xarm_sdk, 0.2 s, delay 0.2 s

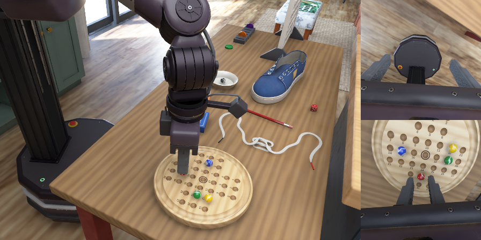R 508 -555 54, 0 0 -100, 0 -100 0, 26. L 376 -5 186, 0 0 -100, 0 -100 0, 110. Camera 508 -955 474, -2 79 -62, 100 5 4
right.set_servo_cartesian([508.3, -554.6, 54.3, 179.8, -0.1, -0.1])
right.set_gripper_position(197)
left.set_servo_cartesian([375.6, -4.9, 185.6, -179.9, 0.1, 0.0])
left.set_gripper_position(850)

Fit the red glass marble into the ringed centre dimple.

right.set_servo_cartesian([508.4, -555.1, 32.6, 179.8, -0.1, 0.0])
